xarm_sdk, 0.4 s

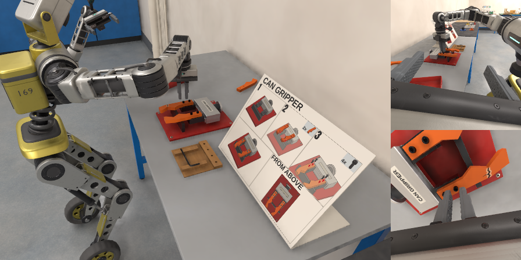R 453 -240 97, 0 0 -100, -90 44 0, 15. L 316 222 273, 8 -99 -7, -96 -6 -26, 110. Base. Camera -14 -1098 657, 42 68 -60, 85 -52 0
right.set_servo_cartesian([453.5, -240.4, 96.5, -179.9, -0.2, -116.4])
right.set_gripper_position(114)
left.set_servo_cartesian([316.1, 221.9, 273.1, -105.1, -74.6, -160.7])
left.set_gripper_position(850)
base.move(0.0, 0.0, 0.0)

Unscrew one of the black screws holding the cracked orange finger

right.set_servo_cartesian([453.2, -240.5, 77.6, -179.9, -0.2, -116.9])
base.move(-0.1, 0.0, 0.0)
